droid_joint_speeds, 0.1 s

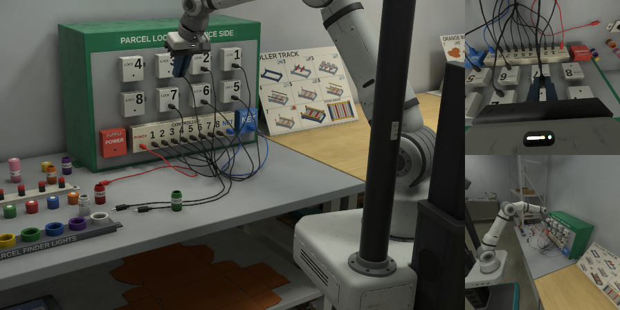R joints -31 29 76 -9 48 19, 665 341 292, 44 14 -89, -30 96 0, 11. Torso joints 448. Base. Camera -940 721 618, 90 -30 -33, -31 -95 2

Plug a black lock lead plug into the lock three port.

[0.02, 0.17, -0.25, -0.06, 0.09, 0.04, 1.00, 0.000, 0.000, 0.000, 0.00]
